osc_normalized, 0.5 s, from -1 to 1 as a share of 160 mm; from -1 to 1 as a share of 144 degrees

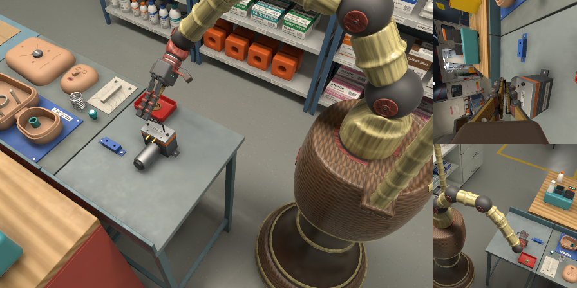R 708 122 152, 14 84 -52, -3 -52 -85, 4. Base. Camera 198 716 1017, 23 -54 -81, -92 -39 -1

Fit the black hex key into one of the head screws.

[-0.054, 0.018, -0.012, -0.001, 0.000, 0.008, 1.00, 0.000, 0.000, 0.000]
